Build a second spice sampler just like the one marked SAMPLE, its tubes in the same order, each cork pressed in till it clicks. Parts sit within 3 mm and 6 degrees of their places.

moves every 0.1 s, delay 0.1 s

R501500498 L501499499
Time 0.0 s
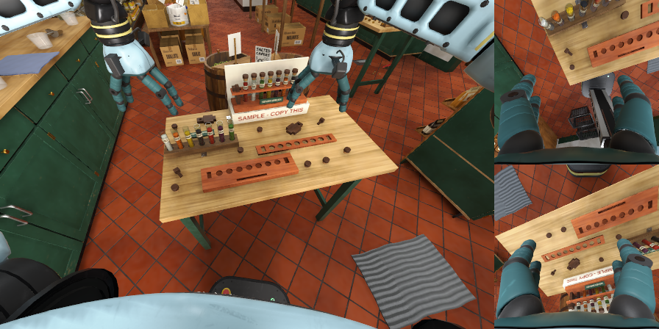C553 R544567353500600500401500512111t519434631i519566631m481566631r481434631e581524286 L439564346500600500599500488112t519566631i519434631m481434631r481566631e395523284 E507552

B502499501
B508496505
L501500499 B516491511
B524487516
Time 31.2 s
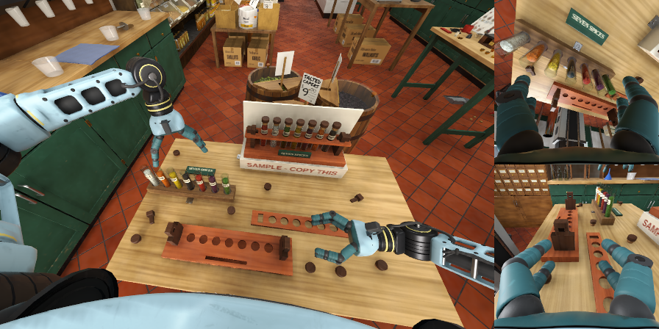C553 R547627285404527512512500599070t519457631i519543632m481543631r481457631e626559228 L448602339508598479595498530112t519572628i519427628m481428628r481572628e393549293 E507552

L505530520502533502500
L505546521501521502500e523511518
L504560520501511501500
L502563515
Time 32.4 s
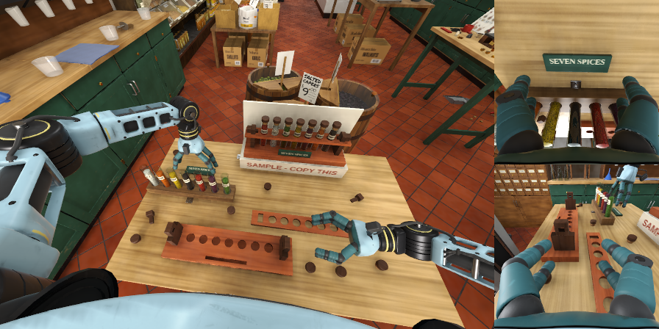C553 R547626284404527512512500599070t519457631i519543632m481543631r481457631e626559228 L450633350496598481599502487112t519572628i519427628m481428628r481572628e406559302 E507552

hold
hold
hold
R499500499 L499500499
L498500499
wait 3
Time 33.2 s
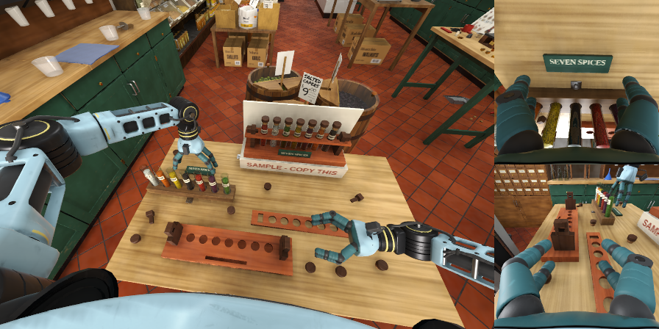C553 R547626284404527512512500599070t519457631i519543632m481543631r481457631e626559228 L450633350496598481599502488112t519572628i519427628m481428628r481572628e406559302 E507552

L500499499
hold
L500504499
L500512499500501500500
L500521499
L500527500
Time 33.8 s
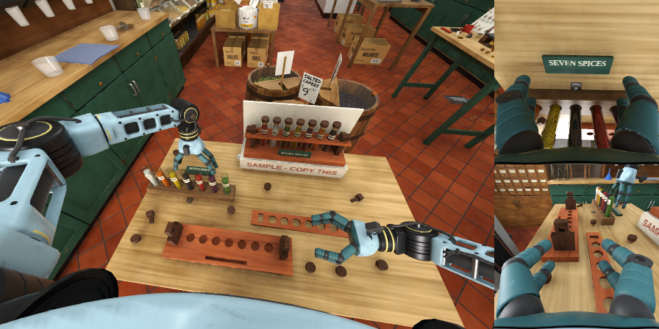C553 R547626284404527512512500599070t519457631i519543632m481543631r481457631e626559228 L450635350496598481599502487112t519572628i519427628m481428628r481572628e406560302 E507552

L500528500501500500500
L500524499
L499517499
hold
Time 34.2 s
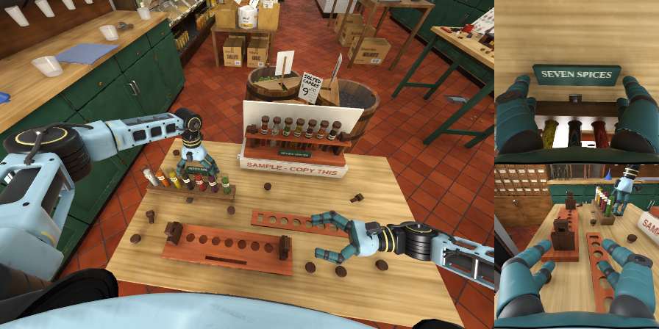C553 R547626284404527512512500599070t519457631i519543632m481543631r481457631e626559228 L450644350496598481599502487112t519572628i519427628m481428628r481572628e408564303 E507552

hold
hold
hold
Lt500489503i500515503m500511503r500487503
Lm500512503
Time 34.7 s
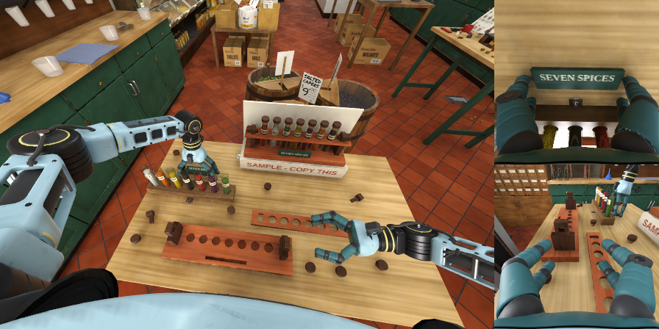C553 R547626284404527512512500599070t519457631i519543632m481543631r481457631e626559228 L450645350496598481599502487112t519572627i519428628m481428628r481572628e409565303 E507552

Lt500491503m500510503r500489503
Li500502501m500513501r500488501
Li500502502m500514501r500487501
Lm500513500r500488500
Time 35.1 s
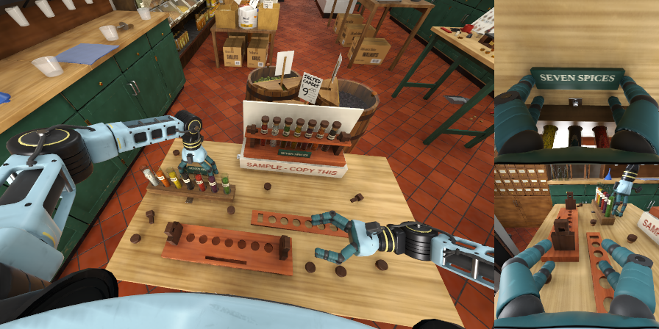C553 R547626285404527512512500599070t519457631i519543632m481543631r481457631e626559228 L450645350496598481599501487112t518568629i519434629m481442631r481557631e409565303 E507552

Lm500512500r500488500
Lm500512500r500489500
Lt500493502i500507502m500502500r500498500
Lt500488504i500515505m500507501r500494501
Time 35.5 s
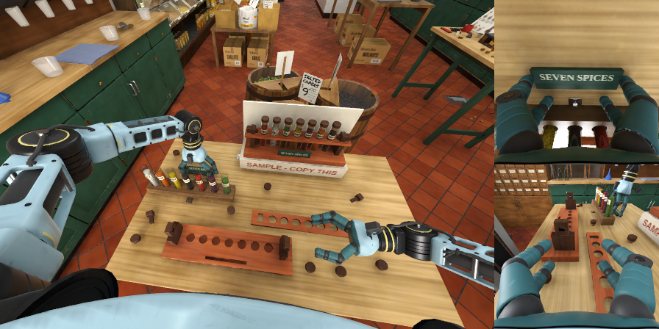C553 R547626285404527512512500599070t519457631i519543632m481543631r481457631e626559228 L450645350496598481599501487112t518567629i519433630m481457631r481543631e408565303 E507552

Lt500483505i500522506m500512500r500488500
Lt500481505i500525506m500516500r500484500
Lt500479504i500527504m500515498r500485498
hold
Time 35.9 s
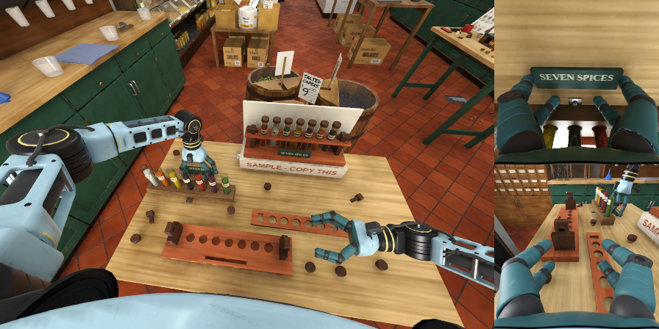C553 R547626285404527512512500599070t519457631i519543632m481543631r481457631e626559228 L450645350496598482599501487112t518565630i519434630m481468631r481532632e408565303 E507552

Lm500505499
hold
hold
R495494506507496497500t500511500i500489500m500488500r500512500 L499491499
R491488513514491495500t500512500 L499480499500501500500
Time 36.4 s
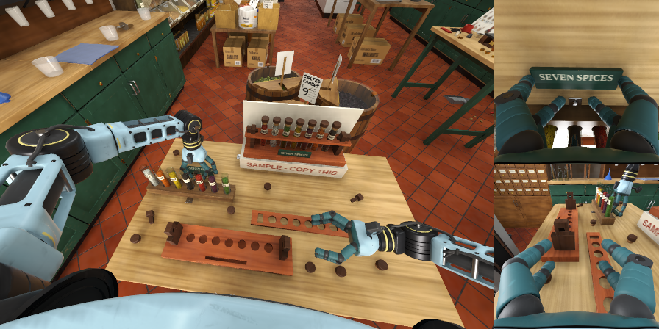C553 R547626285404527512512500599070t519457631i519543632m481543631r481457631e626559228 L450645350497598482599501487112t518565629i519434630m481475630r481526630e408565303 E507552

R485480522523484492500t500512500i500489500m500488500r500512500 L500465498502505498500
R482475527529479491500t500512500i500488500m500488500r500512500 L502453497504510494500
R480471531533475491500t500511500i500488500m500488500r500512500 L506442494507514491500
R479470533534474492500t500504499i500494499m500495499r500506499 L511436491508517490500
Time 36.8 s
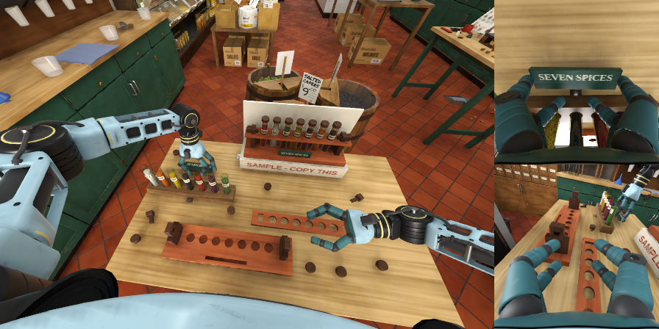C553 R543621291406533503494475597040t519473631i519530632m481529631r481471631e626560235 L451634350499599484598498481112t518564630i519433629m481475630r481526630e403559300 E507552

R478470533534472493500t500511497i500482495m500483495r500517495 L519435486510519490500
R478470533534472495500t500504499i500494498m500495499r500506499 L528438481510520490500
R478470533533471497500t500512497i500483495m500484495r500516495e485495550 L538446476511520490500e491482491
R479469533533470498500t500500501i500498501m500499501r500501501 L546455471511520490500e495485496
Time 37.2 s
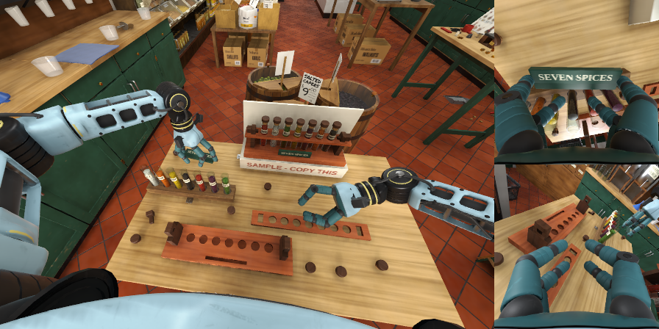C553 R537613300409541489467447578019t519482630i519517629m481517629r481483629e624560246 L456616347506600494593492463112t518564630i519433629m481475630r481526630e398554297 E507552

R478469533532469499500t500496501i500505502m500505502r500494502 L553467466511520491500e501490501
R478470533531468501500t500493502 L557478464512520491500e508494506
R478470533530468502500t500496501 L560488462512520491500e512496509
R477470533529467504500 L562494461513520492500t500482503i500529505m500499500r500501500e517500513
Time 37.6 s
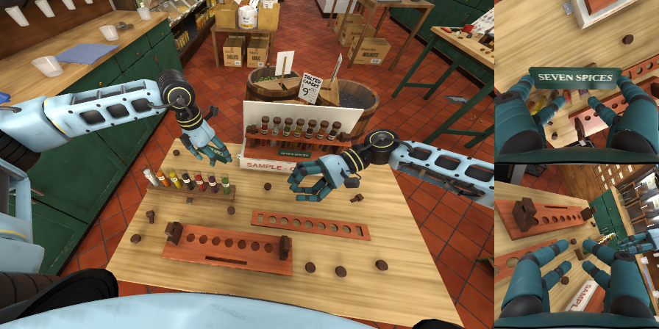C553 R531604311416548475446426540021t519480630i519518630m481518630r481482630e617558262 L472605337516599504582490443112t518564630i519433629m481475630r481526630e397550296 E507552

R477472534529467505500 L563497461514520492500e523501516
R476475533527467507500 L562499461514520493500e527500518
R478487527523471507500 L555499465513517494500e527499517
R481499518517477506500 L546500470511514495500
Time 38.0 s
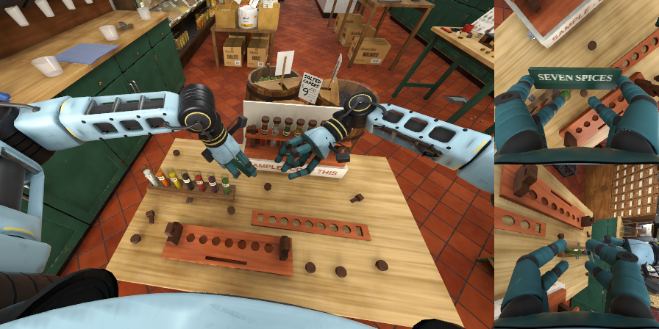C553 R524595322425554462443418494025t519479631i519521631m481521631r481479631e605556278 L491603326525596515567494426112t518563629i519433629m481474630r481526630e403550301 E507552

R485506508511486504500 L534500478508510496500
R488508500 L523500484505507497500
R492506497 L513500490
hold
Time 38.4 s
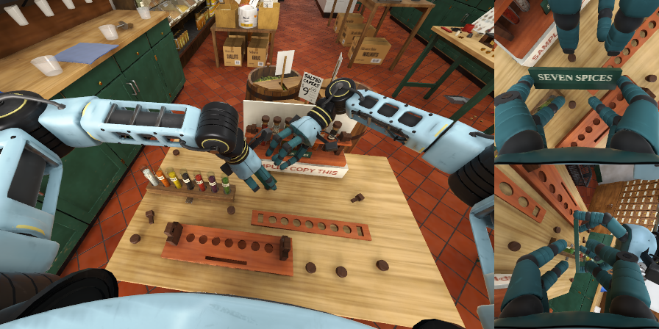C553 R519594326431557455452418470025t519479631i519521631m481521631r481479631e596557285 L504603318531593521556500417112t518563629i519433629m481474630r481526630e411549305 E507552

L502499497501501499500
L501499499
hold
R500500498 Lt500484504i500531506
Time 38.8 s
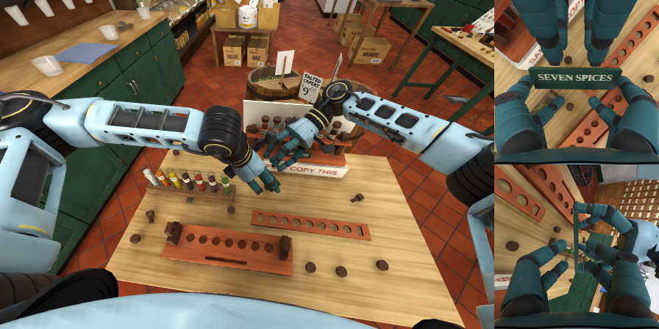C553 R518595326431557455452418469025t519479631i519521631m481521631r481479631e596557285 L506602317532592521555500416112t518563629i519433629m481474630r481526630e412549305 E507552

hold
hold
R494504496
R489508494500500499500
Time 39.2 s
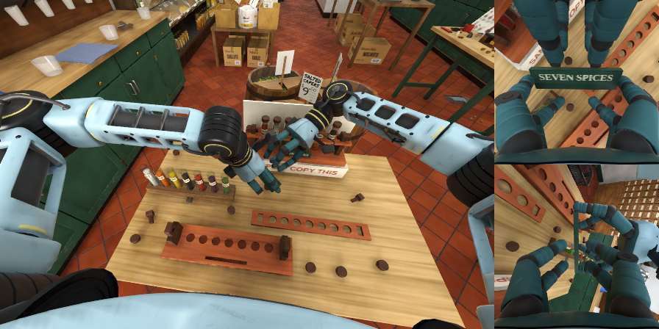C553 R518596326431557455452418469025t519479631i519521631m481521631r481479631e596557285 L506602317532592522555500416112t518564629i519434629m481474630r481526630e412549305 E507552

R485511492
R485511491
R487509492
R490507493
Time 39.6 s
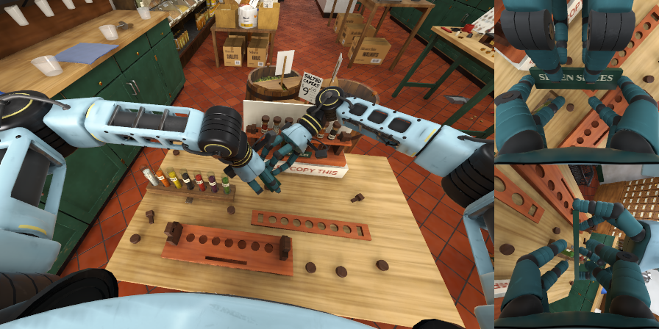C553 R514599324431557455451418469025t519479631i519521631m481521631r481479631e595559285 L506602317532592522555500416112t518564629i519434629m481474630r481526630e412549305 E507552

R494504495
hold
hold
R500500498
